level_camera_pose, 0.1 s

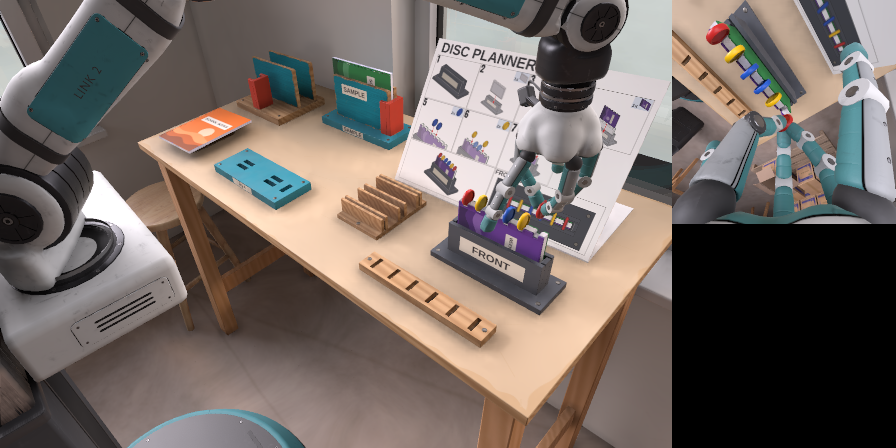R 253 424 555, 0 100 -1, 68 -1 -74, 2, tips 0 -9 146, 94 -31 144, 6 7 146, -6 7 146, -92 -30 144. Camera 1395, -6 61 79, 99 10 0
R563606389500600499568499426002t500500500i500500500m500500500r500500500l500500500

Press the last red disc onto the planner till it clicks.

R563606389501600499568499427009t500522484m488483486r513483485l501501501
